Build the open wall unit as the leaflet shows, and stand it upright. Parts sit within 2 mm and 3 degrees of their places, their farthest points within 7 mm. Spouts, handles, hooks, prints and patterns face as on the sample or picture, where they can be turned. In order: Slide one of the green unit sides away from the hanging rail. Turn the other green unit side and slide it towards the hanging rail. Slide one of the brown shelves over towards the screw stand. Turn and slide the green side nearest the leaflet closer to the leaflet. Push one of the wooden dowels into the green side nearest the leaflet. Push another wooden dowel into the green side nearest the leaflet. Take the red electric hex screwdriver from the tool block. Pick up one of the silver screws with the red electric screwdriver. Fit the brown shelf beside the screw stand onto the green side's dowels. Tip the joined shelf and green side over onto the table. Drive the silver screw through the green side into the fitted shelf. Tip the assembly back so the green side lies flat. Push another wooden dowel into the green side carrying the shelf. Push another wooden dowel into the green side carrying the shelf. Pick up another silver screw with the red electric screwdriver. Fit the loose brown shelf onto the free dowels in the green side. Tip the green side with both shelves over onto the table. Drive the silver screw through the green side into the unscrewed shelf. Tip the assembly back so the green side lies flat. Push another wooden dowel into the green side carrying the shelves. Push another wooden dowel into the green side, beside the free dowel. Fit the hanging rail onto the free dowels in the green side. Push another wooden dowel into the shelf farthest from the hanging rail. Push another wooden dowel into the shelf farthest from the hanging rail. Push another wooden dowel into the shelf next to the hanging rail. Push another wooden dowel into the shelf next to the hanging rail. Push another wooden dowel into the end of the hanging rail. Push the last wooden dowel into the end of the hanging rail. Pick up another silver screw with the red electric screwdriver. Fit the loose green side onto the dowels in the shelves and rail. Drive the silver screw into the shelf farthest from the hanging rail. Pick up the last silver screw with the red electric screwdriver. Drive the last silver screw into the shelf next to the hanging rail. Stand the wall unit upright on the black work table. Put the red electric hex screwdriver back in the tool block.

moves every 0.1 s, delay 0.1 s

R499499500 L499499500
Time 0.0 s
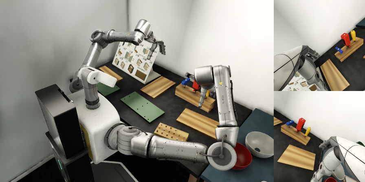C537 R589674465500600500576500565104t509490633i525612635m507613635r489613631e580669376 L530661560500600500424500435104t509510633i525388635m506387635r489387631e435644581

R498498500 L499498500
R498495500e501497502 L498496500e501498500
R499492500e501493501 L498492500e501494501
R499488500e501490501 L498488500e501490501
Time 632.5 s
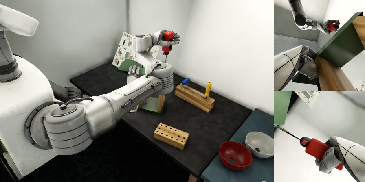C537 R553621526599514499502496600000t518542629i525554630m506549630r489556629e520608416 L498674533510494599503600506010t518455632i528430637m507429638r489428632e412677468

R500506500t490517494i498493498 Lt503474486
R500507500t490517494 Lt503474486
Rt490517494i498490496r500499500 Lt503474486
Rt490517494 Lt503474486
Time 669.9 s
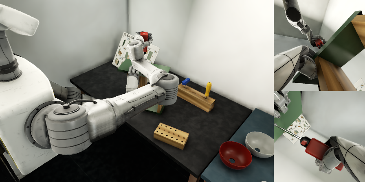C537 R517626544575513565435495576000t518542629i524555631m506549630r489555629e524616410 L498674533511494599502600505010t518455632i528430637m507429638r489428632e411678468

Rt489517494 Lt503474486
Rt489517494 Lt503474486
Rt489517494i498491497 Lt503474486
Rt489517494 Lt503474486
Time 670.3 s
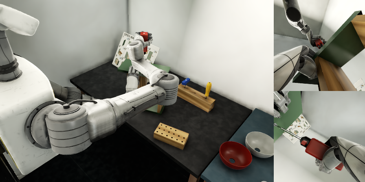C537 R517626544575512565435495576000t518542629i524555631m506549630r489555629e524616410 L498674533511494599502600505010t518455632i528430637m507429638r489428632e411678468

Rt489517494i499490496 Lt503474486
Rt489517494i499489495 Lt503474486
R500500499t489517494 Lt503474486
R500503499t489517494i498492497 Lt503474486
R499506499t489517494 Lt503474486
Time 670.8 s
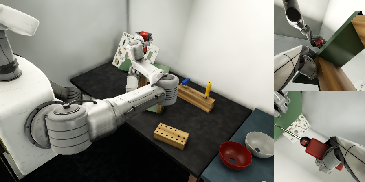C537 R517626544576512564436494577000t518542629i524555631m506549630r489555629e524616410 L498674533511494599502600506010t518455632i528430637m507429638r489428632e411678468

R499509499499502500500t489517494 Lt503474486
R499510500t489517494i498491497 Lt503474486
R500510501499501499500t489517494 Lt503474486
Rt489517494i499490496 Lt503474486
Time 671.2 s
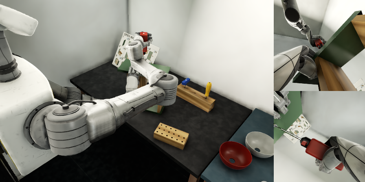C537 R516626543576513564437494577000t518542629i524556631m506549630r489555629e524616411 L498674533510494599502600506010t518455632i528430637m507429638r489428632e411677468

Rt501520493i499489496r499500500 Lt503474486
R501510500t501520493 Lt503474486
Rt501520493i498490496 Lt503474486
Rt501520493 Lt503474486
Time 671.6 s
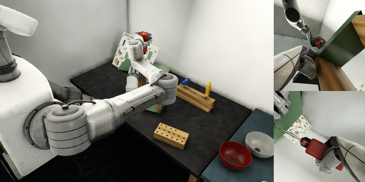C537 R516626544575514564436495576000t518542628i524556632m506549630r489556629e524615411 L498674533510494599502600506010t518455632i528430637m507429638r489428632e411677468

Rt501520493 Lt503474486
Rt501520493 Lt503474486
Rt501520493 Lt503474486
Rt501520493 Lt503474486
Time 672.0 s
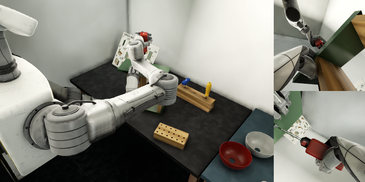C537 R516627544575514565435495576000t518542629i524556631m506549630r488556629e524616410 L498674533511494599502600506010t518455632i528430637m507429638r489428632e411677468

R500509500t501520492 Lt503474486
Rt501520492 Lt503474486
R501509500t501520493 Lt503474486
R501509500t501519493 Lt503474486
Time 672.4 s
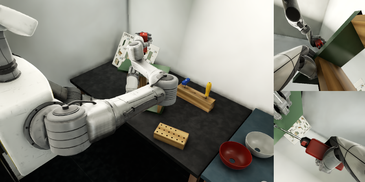C537 R516627544575514565435495576000t518543628i524556631m506549630r488556629e524616410 L498674533511494599502600506010t518455632i528430637m507429638r489428632e411677468

Rt501519493 Lt503474486
Rt501520493 Lt503474486
R501509500t501520493 Lt503474486
Rt501520493 Lt503474486
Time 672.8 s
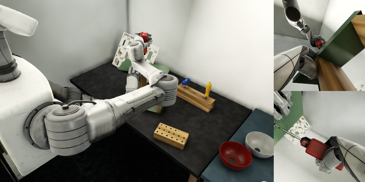C537 R516628544574514565435495576000t518543628i524556631m506549630r488556629e524616410 L498674533511494599502600506010t518455632i528430637m507429638r489428632e411677468

R500509500t501520492 Lt503474486
Rt501520492 Lt503474486
Rt501520492 Lt503474486
R501509500t501519493 Lt503474486
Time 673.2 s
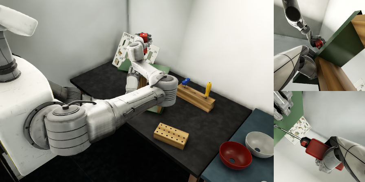C537 R516628544574514565435495575000t518543628i524556631m506549630r488556629e524617410 L497674533511494599502600506010t518455632i528430637m507429638r489428632e411677468

Rt501519493 Lt503474486
Rt501519493 Lt503474486
Rt501520493 Lt503474486
R501509500t501520493 Lt503474486
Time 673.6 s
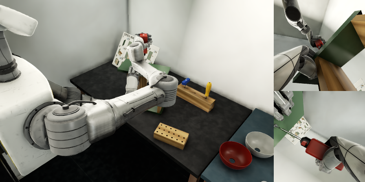C537 R516628544574514566434495575000t518543628i524556631m506549630r488556629e524617410 L497674533511494599502600506010t518455632i528430637m507429638r489428632e411677468

Rt501520493 Lt503474486
Rt501520492 Lt503474486
R501509500t501521492i498491496 Lt503474486
Rt501520492 Lt503474486
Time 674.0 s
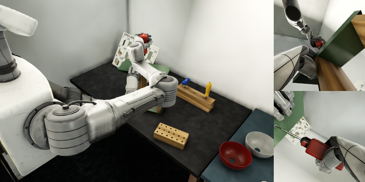C537 R516629544574514566434495575000t518542629i524555631m506549630r488556629e524617410 L497674533511494599502600506010t518455632i528430637m507429638r489428632e411677468

Rt501520493i498491497 Lt503474486
R501510500t501520492 Lt503474486
Rt501520493 Lt503474486
R501509501t501520493i499489496 Lt503474486
Rt501520493 Lt503474486
Rt501520492 Lt503474486
Rt501520492 Lt503474486
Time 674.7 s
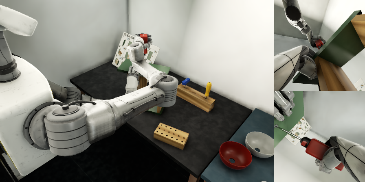C537 R516629544574514566434495575000t518542629i524556632m506549630r488556629e524617410 L497674533511494599502600506010t518455632i528430637m507429638r489428632e411677468

R501508500t501520492 Lt503474486
Rt501520493 Lt503474486
R501509500t501520493 Lt503474486
Rt501520493 Lt503474486
Rt501520492 Lt503474486
Rt501520492 Lt503474486
Rt501520492 Lt503474486
Rt501520493 Lt503474486
Rt501519493 Lt503474486
Rt501520493 Lt503474486
Rt501520493 Lt503474486
R500507501501504498500t501520493 Lt503474486
R500506501501502498500t501520492i498489495 Lt503474486
R500504501501500499500t501520492 Lt503474486
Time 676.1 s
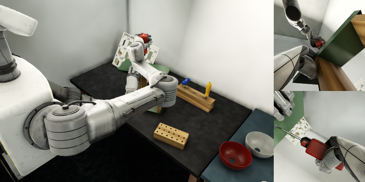C537 R516629544573514567433496574000t518542629i523556632m506549630r488556629e524617410 L497674533511494599502600505010t518455632i528430637m507429638r489428632e411677468

R500501501501500499500t501520493 Lt503474486
R500497501501500499500t501519493i499490496 Lt503474486
R499492500t501519493r500498500 Lt503474486
R499486499501503499500t501519493 Lt503474486
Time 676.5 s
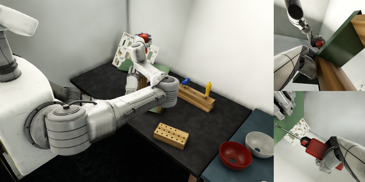C537 R516628544571513569431496572000t518543628i523556631m506550630r488556629e525617409 L498674533511494599502600505009t518455632i528430637m507429638r489428632e410678468

R499482499t501519493 Lt503474486
R500484500t500519493r501497499 Lt503474486
R501486500t500519494 Lt503474486
R500490499t500519494 Lt503474486
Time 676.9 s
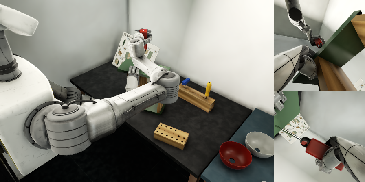C537 R516621544573512567433496574000t518543628i523556631m506550630r489556630e525613410 L498674533511494599502600505009t518455632i528430637m507429638r489428632e411678468

R500496499t500519493r500498499 Lt503474486
Rt501520493 Lt503474486
Rt500519493 Lt503474486
R500500500499499501500t500519493 Lt503474486
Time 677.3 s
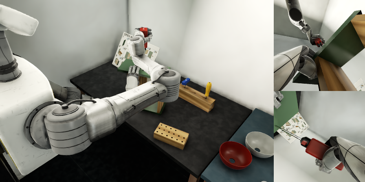C537 R516620544573512567433496574000t518543629i523556631m506550630r489555629e525611410 L498674533511494599502600505010t518455632i528430637m507429638r489428632e411678468

Rt500519493i499490497 Lt503474486
R500497499t500519493 L497505500t503474486
R500489499t500519493 L495501501500499499500t503474486
R500479500t500518494 L489498503501500500500t503474486
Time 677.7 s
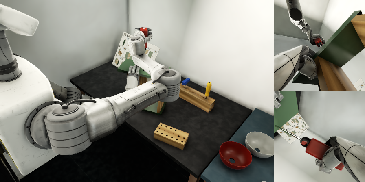C537 R516619544572512568432496573000t518543628i523557632m506550630r489555629e526611410 L497674533511494599502600506010t518455632i528430637m507429638r489428632e410678468

R498469499501500501500t500518494i499488495e501478503 L479497507t503473486
R496461498503500500500t500518494e501478502 L469496511500498500500t503471485i494525490m499517493
R497453498505500500500t500519493e500481502 L463496513500499501500t503471485i495524490m499515493
R497452499506500501500t500519493i499490496e499484502 L462495514501499501500t503470485i496523491m499514494r500503499e466504512
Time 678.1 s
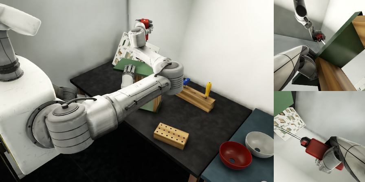C537 R517605544573510568432494573000t518543628i524556632m506550630r489555629e527602410 L489673536512494599500600506010t517459632i526433636m507433637r489431631e401680471

R498458498507500501500t500519493e498491503 L462494513501499501500t504469485i496522491r500502500
R500466497507500501500t500518493e499497503 L464493512502499502500t504468485
R501473497506500500500t500518494e498500503 L464492512t504468484
R500481496504500500500t500518494e498502503 L465492512502500501500t504467484i497520492m500511495r500504499
